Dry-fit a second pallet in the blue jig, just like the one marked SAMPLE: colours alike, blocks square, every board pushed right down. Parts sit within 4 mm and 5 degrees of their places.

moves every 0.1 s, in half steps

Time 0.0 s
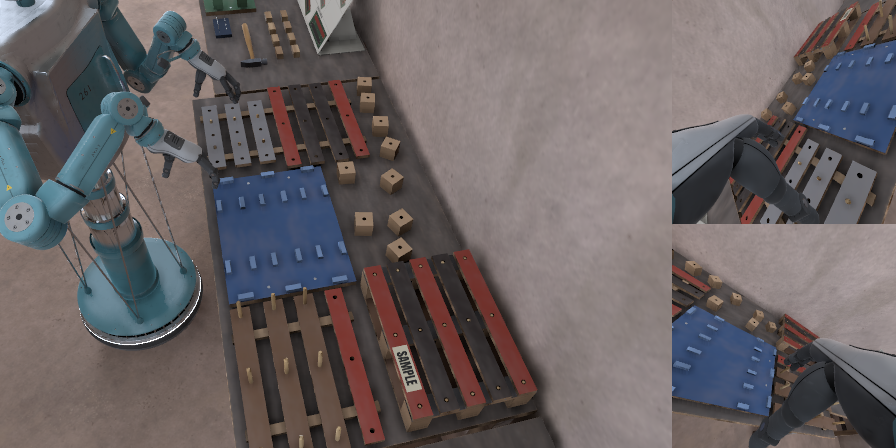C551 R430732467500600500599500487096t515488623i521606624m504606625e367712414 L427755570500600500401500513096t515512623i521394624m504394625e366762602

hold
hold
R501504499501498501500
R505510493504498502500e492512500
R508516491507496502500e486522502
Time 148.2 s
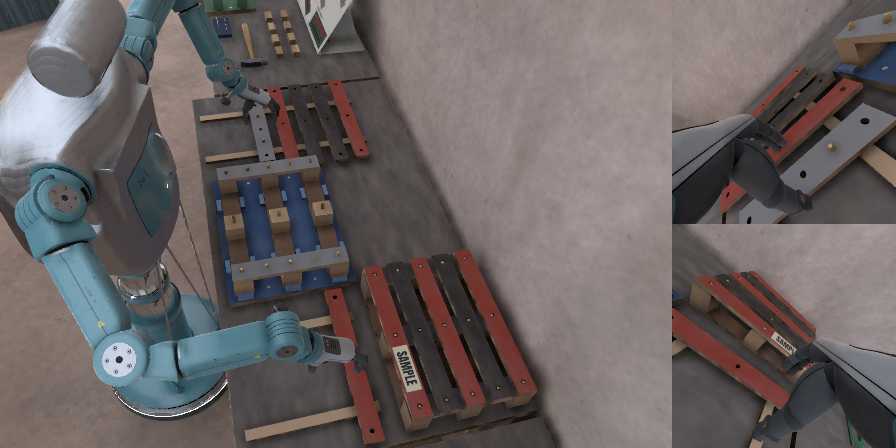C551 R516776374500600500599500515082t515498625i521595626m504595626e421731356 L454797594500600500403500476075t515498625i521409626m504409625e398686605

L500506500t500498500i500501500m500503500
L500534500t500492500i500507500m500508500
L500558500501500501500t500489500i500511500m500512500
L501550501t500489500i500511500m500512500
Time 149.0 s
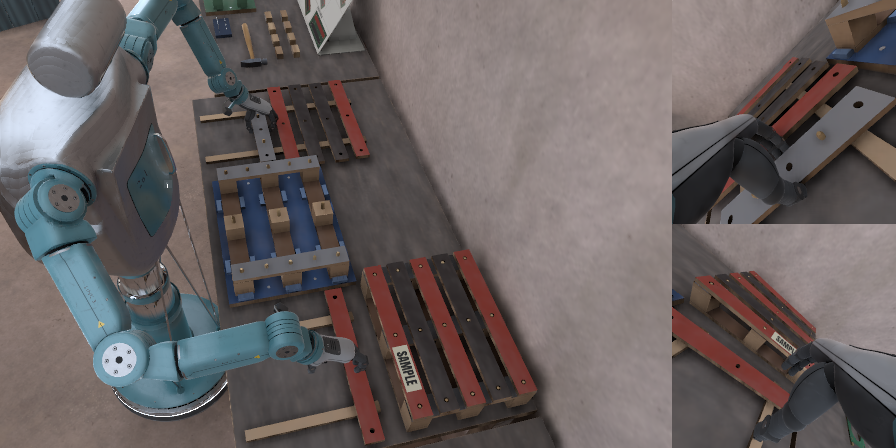C551 R516776374500600500599500515082t515498625i521595626m504595626e421731356 L455806595500600501403500476048t515487625i521424626m504423626e397697606

Lt501482497i500512498m500508498
Lt502471494i500516496m500510497
Lt502473494
Lt502473494i499517496m500511497
Lt502475495
Re500498500 Lt502476495i499515497m500510498e490506501
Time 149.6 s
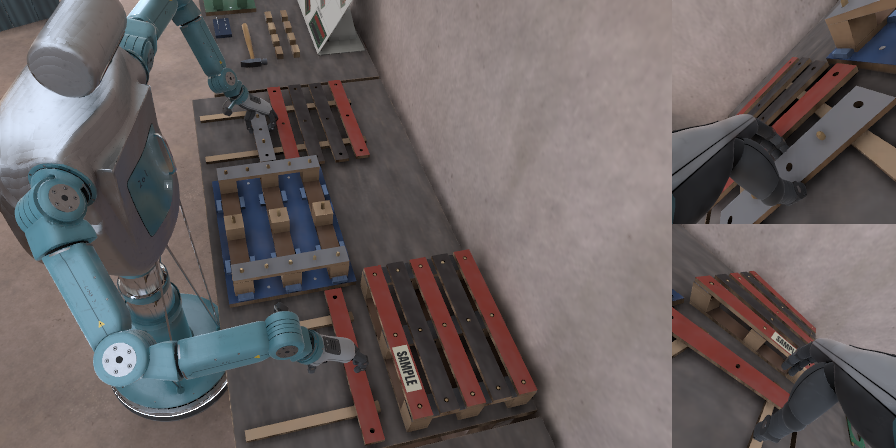C551 R516776374500600500599500515082t515498625i521595626m504595626e421731356 L454806595499600501403500476044t515485624i521426625m504426625e397697606

Lt501478496i500514497m500509498
Lt501479496i500513497
L499502499t501480496m501508498
Lt501481497i500512498e494506500
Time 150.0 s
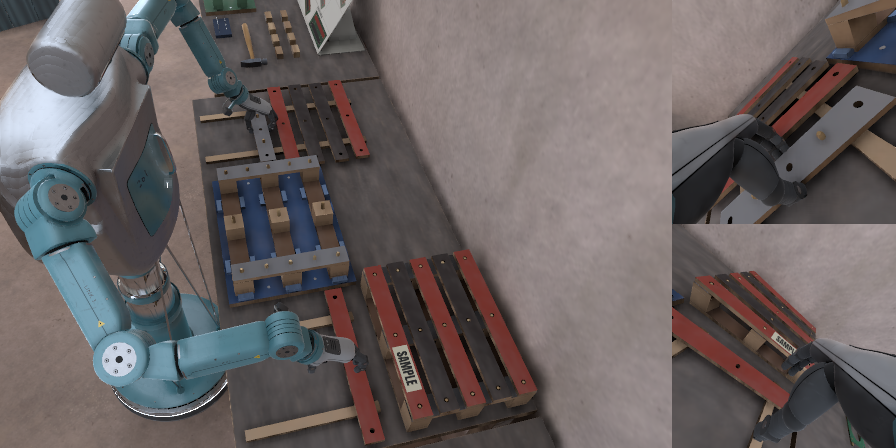C551 R516776374500600500599500515082t515498625i521595626m504595626e421731356 L455807595499600501403500476045t515485624i521426625m504426625e395698606

Lt501481497i500511498
hold
hold
L500498500
L500496500
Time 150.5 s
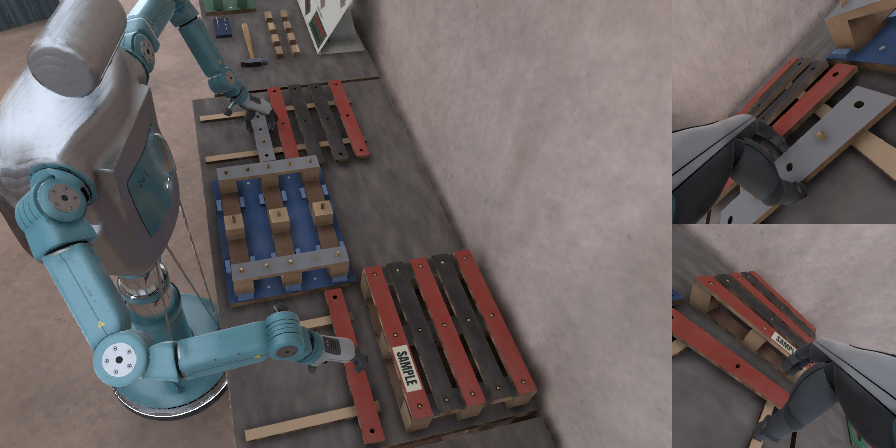C551 R516776374500600500599500515082t515498625i521595626m504595626e421731355 L455806595500600501403500476045t515485624i521426625m504425625e395698606

L500490500
L501470499e486480502
L505444493499502499500
L514420482499510499500
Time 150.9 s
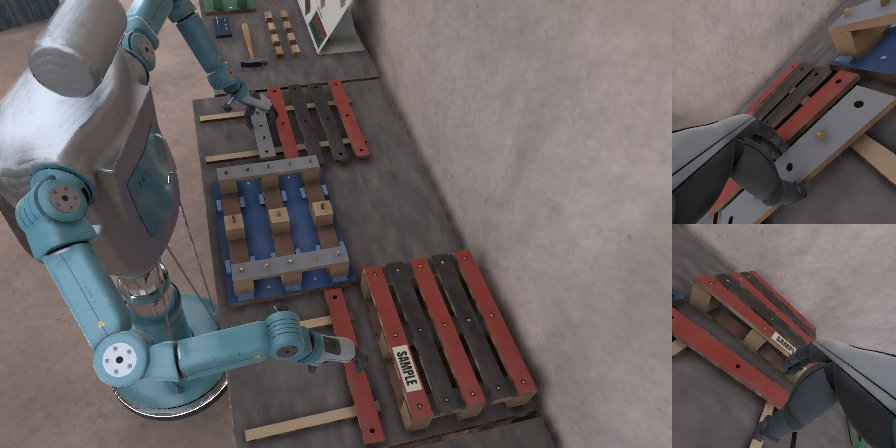C551 R516776374500600500599500515082t515498625i521595626m504595626e422731355 L455800594500600500403500476045t515485624i521426625m504425625e392694606

L523410466499518501500
L536414447499526501500
L544428429500534500500
L549448416500540500500
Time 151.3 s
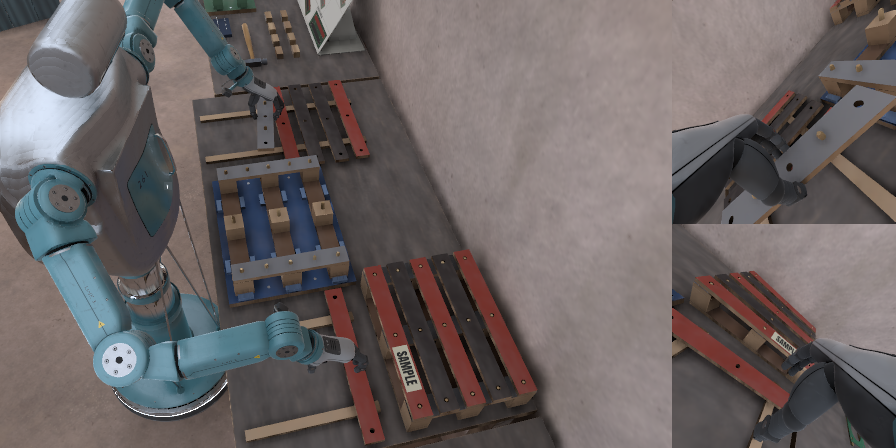C551 R516776374500600500599500515082t515498625i521595626m504595626e421731355 L462783584500600500400500494045t515485624i521426625m504425625e391684605

L549466408500544500500
L548478404500546500500
L547486399500548500500
L541490396499546499500
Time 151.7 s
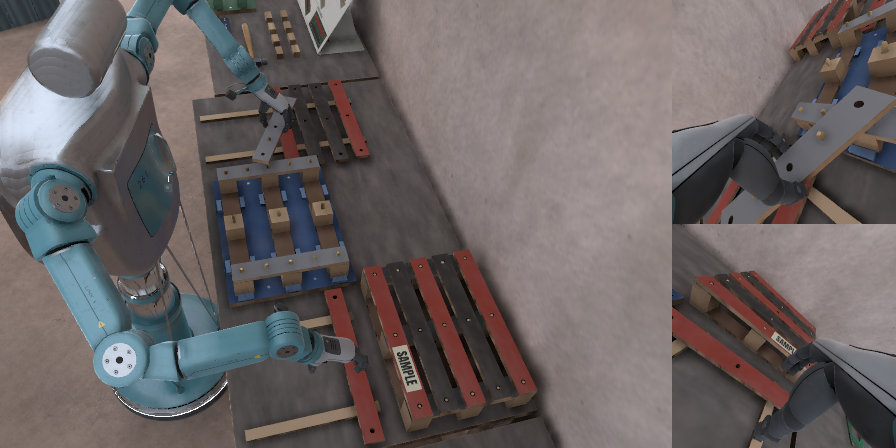C551 R516776374500600500599500515082t515498625i521595626m504595626e422731355 L471778563499600501404499526045t515485624i521426625m504425625e398692606

L536490396499546499500
L530488393499548499500e531628478
L528490390499548499500e549612465
L521492388500548497500
